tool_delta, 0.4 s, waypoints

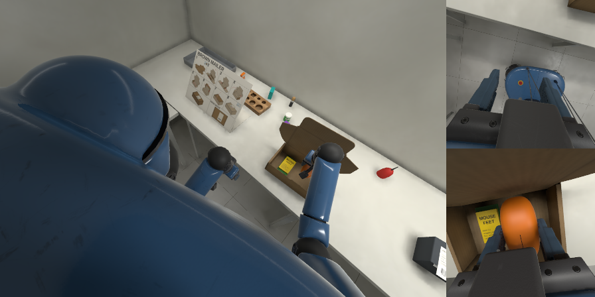R 398 720 314, 19 96 20, 74 -1 -67, 55. L 27 702 285, 17 97 19, 75 0 -67, 69. Base. Camera 841, 0 87 50, 100 0 0

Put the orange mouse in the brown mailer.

R490503542501500499497 L500500500 B500500500
